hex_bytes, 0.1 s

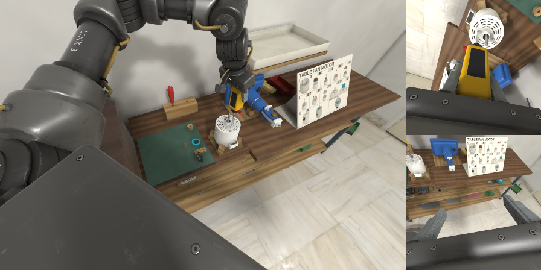R 535 272 56, 3 56 83, 91 -35 20, 110. L 131 388 490, 27 94 22, -63 0 77, 42. Base. Head 33 52. Camera 713, 0 79 62, 100 0 0

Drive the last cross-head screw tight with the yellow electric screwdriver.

800800800800800800000807802823800800800B5D800800800800800
